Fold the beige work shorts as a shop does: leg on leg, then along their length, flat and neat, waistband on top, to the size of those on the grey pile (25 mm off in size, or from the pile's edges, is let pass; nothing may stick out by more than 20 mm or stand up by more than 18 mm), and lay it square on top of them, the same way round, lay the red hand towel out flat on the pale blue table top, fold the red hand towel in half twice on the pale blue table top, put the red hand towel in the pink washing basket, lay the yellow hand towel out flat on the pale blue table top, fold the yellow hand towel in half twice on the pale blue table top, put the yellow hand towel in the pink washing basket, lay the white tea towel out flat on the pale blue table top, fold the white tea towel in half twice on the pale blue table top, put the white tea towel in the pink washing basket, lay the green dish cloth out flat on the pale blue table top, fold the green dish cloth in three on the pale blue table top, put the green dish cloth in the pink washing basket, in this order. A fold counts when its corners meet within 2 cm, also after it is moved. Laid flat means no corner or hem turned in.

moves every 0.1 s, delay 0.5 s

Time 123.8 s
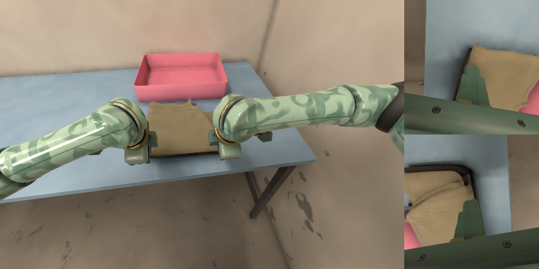C548 R512600330494592538512538408000e586545308 L458601326495593538488462592000e396567277 E492548

R493494529494500499500 L487493525494500499500
R493496530494500499500 L487495526494500499500
R494497526496501499500 L489497522495500499500
R496498520497501500500 L492498516497500499500
R498499511499500500500 L496499508499500500500
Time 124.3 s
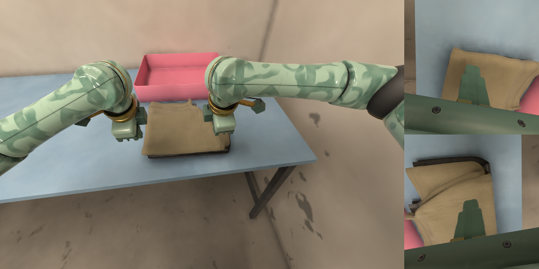C548 R508593341496597526513526404000e580541310 L451595335496596526487474596000e397561280 E492548

hold
L500500500
hold
hold
L500499499 B501500500
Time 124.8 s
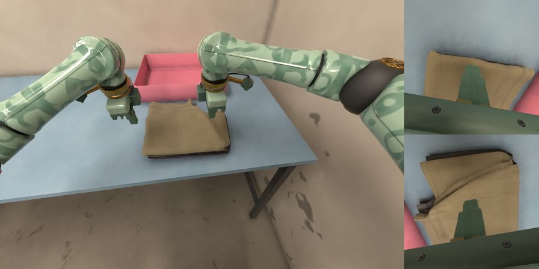C548 R505592354497599517513517402000e571541312 L446593346498599517487483598000e402558284 E492548

B504500500
B507500500
B510500500
B512500500
B515500500
